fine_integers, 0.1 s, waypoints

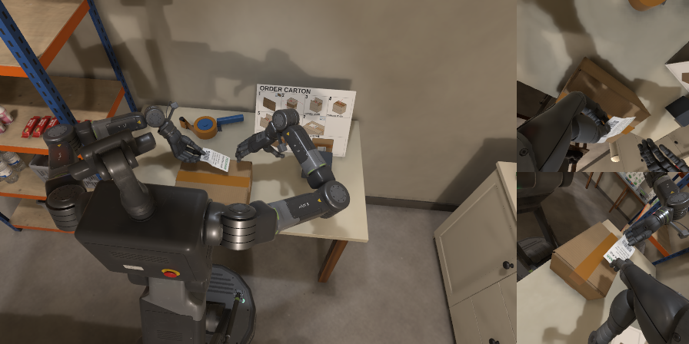R 411 -235 1011, 2 -11 -99, -13 99 -11, 96, tips 15 -36 106, 21 130 107, 4 130 108, -13 131 104, -31 125 83. L 410 -8 1015, -23 -94 -27, 0 -27 96, 0, tips 16 -42 124, 21 -53 125, 4 -52 125, -13 -48 122, -28 -50 110. Base. Camera -364 -320 2047, 57 7 -82, 12 -99 0
41051,-23526,101136,-2118,31193,-1691,9600,1500,-3644,10587,2134,13003,10680,411,13004,10838,-1261,13090,10398,-3079,12521,8314,41036,-844,101467,18382,-1611,-2162,0,1568,-4178,12449,2129,-5314,12493,395,-5165,12541,-1282,-4813,12168,-2794,-5014,10962,0,0,0

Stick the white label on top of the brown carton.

41164,-23555,101067,-2125,31203,-1693,9600,1557,-3649,10597,2156,13020,10705,411,13028,10745,-1264,13101,10392,-3077,12531,8303,41107,-945,101515,18331,-1568,-2233,0,1735,-5384,12039,2056,-4548,12196,439,-4619,12268,-1281,-4803,12166,-2788,-5012,10962,13,-25,9
